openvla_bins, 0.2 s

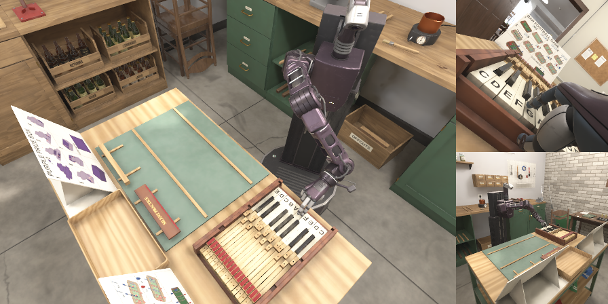R 289 206 1009, -32 76 56, -72 19 -67, 43, tips 12 24 104, 23 77 108, 11 84 107, -8 34 52, -17 30 49. Base. Camera 967, 0 -62 -78

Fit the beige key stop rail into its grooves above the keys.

129 121 121 128 128 128 144 128 128 128 127 129 128 126 129 127 128 128 128 128 128 128 128 128 128
